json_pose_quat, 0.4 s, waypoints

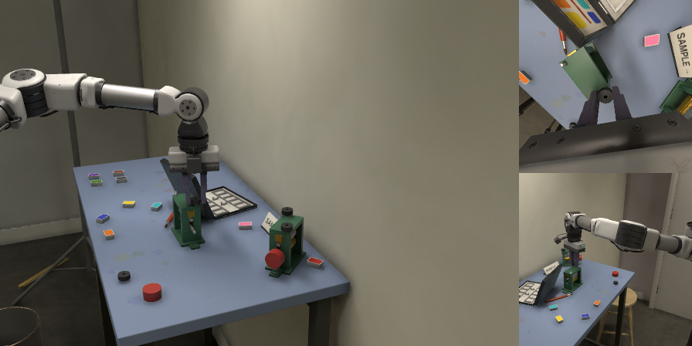R 793 33 114, 0 0 -100, 90 -44 0, 24. Base. Camera 304 -1002 603, 51 79 -35, 84 -54 0
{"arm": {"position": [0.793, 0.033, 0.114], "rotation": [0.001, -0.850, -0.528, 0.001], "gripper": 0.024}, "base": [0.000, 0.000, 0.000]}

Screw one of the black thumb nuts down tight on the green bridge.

{"arm": {"position": [0.792, 0.033, 0.114], "rotation": [0.001, -0.993, -0.118, 0.001], "gripper": 0.000}}
